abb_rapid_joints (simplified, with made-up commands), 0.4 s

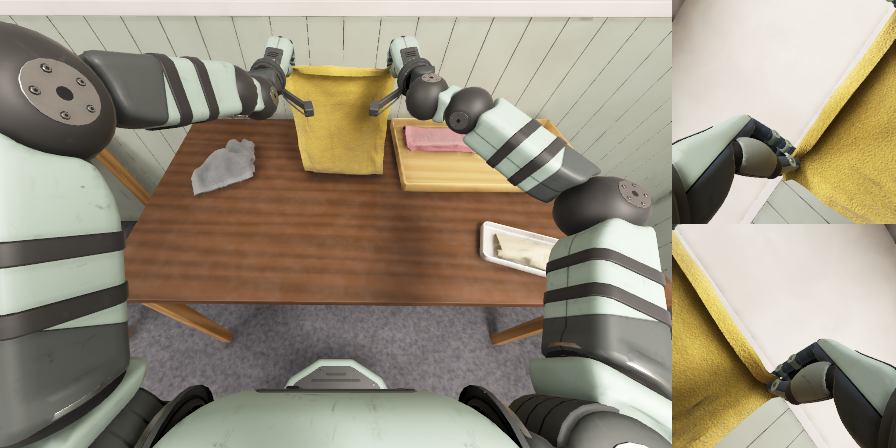R joints 95 34 98 82 15 43 -93, 743 -128 364, 79 0 -61, 60 15 78, 0, tips 13 32 105, 18 44 106, 3 42 107, -11 38 102. L joints 137 2 19 82 8 34 -17, 744 105 364, 79 -1 -61, -60 16 -79, 1, tips 11 -33 105, 17 -46 106, 1 -46 106, -11 -39 102. Torso joints 701. Base. Head 0 55. Camera 128 0 623, 57 0 -82, 0 -100 0
T_ROB_R: MoveAbsJ [94.8,34.0,98.3,82.5,14.7,43.2,-92.9], v10, fine, tool0;
T_ROB_R: g_MoveTo 0.0;
T_ROB_R: Set_thumb [12.9,31.6,105.1];
T_ROB_R: Set_index [18.0,44.0,105.8];
T_ROB_R: Set_middle [3.1,41.7,107.1];
T_ROB_R: Set_ring [-10.9,37.9,102.5];
T_ROB_L: MoveAbsJ [137.1,2.2,18.6,81.7,7.6,33.5,-16.7], v10, fine, tool0;
T_ROB_L: g_MoveTo 0.7;
T_ROB_L: Set_thumb [11.3,-32.6,105.3];
T_ROB_L: Set_index [17.3,-45.9,106.3];
T_ROB_L: Set_middle [1.0,-45.9,106.3];
T_ROB_L: Set_ring [-10.6,-38.5,101.8];
Set_torso [701.0];
Set_base [0.0,0.0,0.0];
Set_head [0.0,55.1];

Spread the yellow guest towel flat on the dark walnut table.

T_ROB_R: MoveAbsJ [90.2,38.6,102.2,93.7,22.3,49.2,-88.2], v150, fine, tool0;
T_ROB_R: Set_thumb [17.4,67.8,84.6];
T_ROB_R: Set_index [15.2,23.1,94.7];
T_ROB_R: Set_middle [4.6,27.5,98.7];
T_ROB_R: Set_ring [-10.9,37.8,102.5];
T_ROB_L: MoveAbsJ [140.2,3.6,19.7,93.4,10.5,36.5,-14.5], v150, fine, tool0;
T_ROB_L: g_MoveTo 0.0;
T_ROB_L: Set_thumb [17.8,-70.6,83.1];
T_ROB_L: Set_index [15.9,-23.7,94.6];
T_ROB_L: Set_middle [4.1,-34.1,99.7];
